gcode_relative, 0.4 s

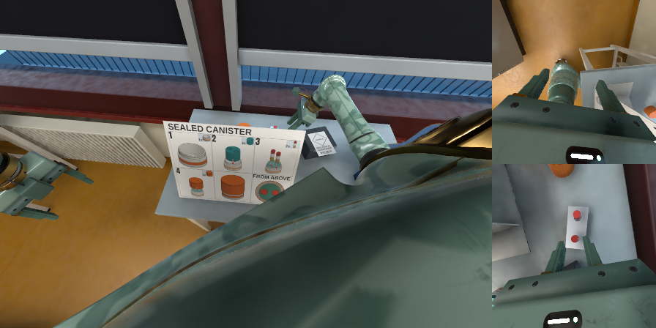R 418 -448 936, 26 34 -90, 80 -60 0, 34. L 420 281 1082, 1 0 -100, 57 -82 0, 89. Base. Camera 89 -33 1477, 42 -25 -87, -50 -86 0

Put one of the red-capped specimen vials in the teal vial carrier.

T1 G91 G1 X4.0 Y5.6 Z-23.7
